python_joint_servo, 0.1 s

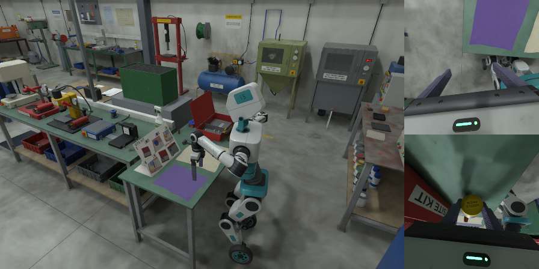R joints 111 115 -118 57 -53 102 -121, 169 -613 26, 29 66 -70, -91 41 1, 59. L joints 14 117 13 118 -53 101 -149, 292 379 275, 0 0 -100, 0 -100 0, 128. Torso joints 318. Base. Camera -59 1495 1219, 24 -83 -50, -96 -27 0
right.servo_j([1.933, 2.009, -2.067, 0.995, -0.933, 1.788, -2.115])
right.gripper.move(0.059)
left.servo_j([0.250, 2.039, 0.230, 2.052, -0.926, 1.758, -2.603])
left.gripper.move(0.128)
torso.move(0.318)
base.move(0.000, 0.000, 0.000)

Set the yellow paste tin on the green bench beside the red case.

right.servo_j([1.925, 2.018, -2.050, 1.012, -0.940, 1.783, -2.109])
right.gripper.move(0.049)
left.servo_j([0.252, 2.038, 0.229, 2.053, -0.927, 1.758, -2.603])
